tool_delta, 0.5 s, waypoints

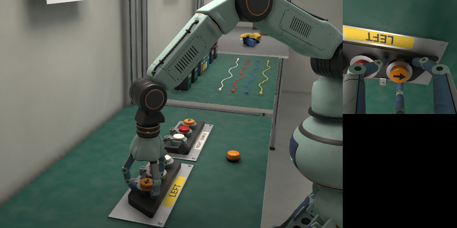R -53 524 878, 0 100 0, -60 0 -80, 63, tips 0 -40 147, 34 19 147, -34 20 147. Base. Camera 1368, 1 34 94, 100 -1 0

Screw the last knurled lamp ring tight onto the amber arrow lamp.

R500500500500500500477t500509499i489494498m509495498
